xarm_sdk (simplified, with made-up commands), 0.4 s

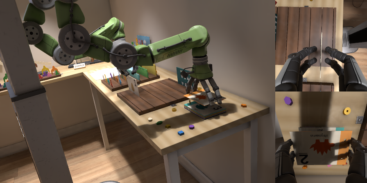R 504 -307 39, 0 0 -100, 13 99 0, 126, tips 19 -80 143, 18 80 143, -18 80 143, -18 -81 142. L 393 95 118, -2 -35 -94, -99 13 -3, 21, tips 18 18 146, 18 -19 147, -18 -19 146, -18 19 146. Base. Camera -173 -1024 454, 44 83 -34, 85 -51 -16
right.set_servo_cartesian([504.3, -306.7, 39.1, -179.9, -0.2, 172.6])
right.set_gripper_position(850)
right.move_thumb(18.7, -79.6, 142.6)
right.move_index(18.4, 80.3, 142.6)
right.move_middle(-18.4, 80.0, 142.6)
right.move_ring(-18.4, -80.6, 142.3)
left.set_servo_cartesian([393.0, 95.5, 117.8, -178.4, -20.6, -98.2])
left.set_gripper_position(144)
left.move_thumb(18.5, 18.3, 146.1)
left.move_index(18.4, -19.0, 146.6)
left.move_middle(-18.4, -19.4, 146.4)
left.move_ring(-18.4, 18.9, 146.3)
base.move(0.0, 0.0, 0.0)

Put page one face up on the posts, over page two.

right.set_servo_cartesian([504.6, -307.6, 18.0, -179.5, 0.0, 172.1])
right.move_thumb(18.7, -67.9, 146.7)
right.move_index(18.4, 61.5, 149.0)
right.move_middle(-18.4, 63.3, 148.3)
right.move_ring(-18.4, -62.0, 148.7)
left.set_servo_cartesian([393.0, 95.8, 83.0, -178.2, -20.3, -98.3])
left.set_gripper_position(142)
left.move_thumb(18.4, 18.8, 146.1)
left.move_index(18.4, -19.1, 146.6)
left.move_middle(-18.4, -19.3, 146.5)
left.move_ring(-18.4, 18.1, 146.3)
base.move(-0.1, -0.1, 0.0)
